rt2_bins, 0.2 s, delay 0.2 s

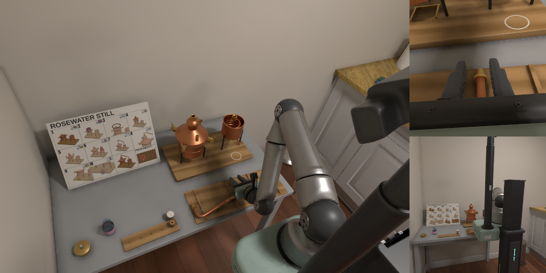R 442 -9 57, 91 -2 -42, -2 -100 0, 31. Base. Camera -132 495 1038, 62 -35 -70, -41 -91 9

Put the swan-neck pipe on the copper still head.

0 128 128 128 129 128 127 184 128 128 128
